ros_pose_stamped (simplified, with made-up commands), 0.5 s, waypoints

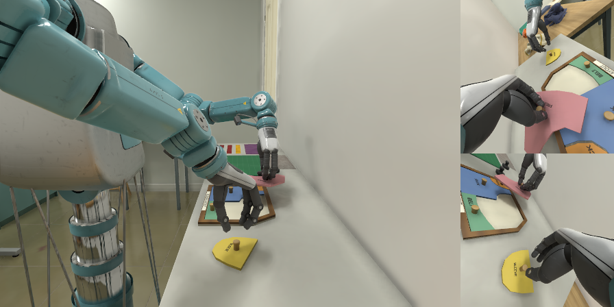R 378 -269 65, 0 -1 -100, 93 37 -1, 24, tips 14 27 125, 21 66 125, 4 66 125. L 503 -22 85, -4 3 -100, -6 100 3, 8, tips 15 -34 124, 21 -57 125, 4 -57 125. Base. Camera 308 -752 319, 12 97 -22, 99 -13 -1
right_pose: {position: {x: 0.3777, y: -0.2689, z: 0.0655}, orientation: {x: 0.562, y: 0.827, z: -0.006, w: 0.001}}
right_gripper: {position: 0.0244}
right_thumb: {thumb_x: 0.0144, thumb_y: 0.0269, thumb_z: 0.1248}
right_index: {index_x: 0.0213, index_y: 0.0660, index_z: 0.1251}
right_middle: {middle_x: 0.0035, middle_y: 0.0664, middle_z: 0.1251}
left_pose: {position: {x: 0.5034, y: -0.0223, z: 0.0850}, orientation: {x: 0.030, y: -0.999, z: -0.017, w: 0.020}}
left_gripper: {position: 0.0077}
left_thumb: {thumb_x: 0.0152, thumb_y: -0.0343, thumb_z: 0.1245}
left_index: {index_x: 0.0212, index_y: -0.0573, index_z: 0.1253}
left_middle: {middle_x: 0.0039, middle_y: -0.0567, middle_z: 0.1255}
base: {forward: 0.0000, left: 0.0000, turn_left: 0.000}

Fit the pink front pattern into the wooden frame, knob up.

right_pose: {position: {x: 0.3776, y: -0.2689, z: 0.0651}, orientation: {x: 0.563, y: 0.826, z: -0.006, w: 0.001}}
right_gripper: {position: 0.0248}
right_thumb: {thumb_x: 0.0145, thumb_y: 0.0267, thumb_z: 0.1248}
right_middle: {middle_x: 0.0036, middle_y: 0.0672, middle_z: 0.1251}
left_pose: {position: {x: 0.4306, y: -0.0859, z: 0.0852}, orientation: {x: -0.250, y: -0.967, z: -0.036, w: 0.029}}
left_gripper: {position: 0.0000}
left_thumb: {thumb_x: 0.0152, thumb_y: -0.0385, thumb_z: 0.1234}
left_index: {index_x: 0.0210, index_y: -0.0550, index_z: 0.1247}
left_middle: {middle_x: 0.0040, middle_y: -0.0548, middle_z: 0.1247}
base: {forward: -0.0001, left: 0.0001, turn_left: 0.000}
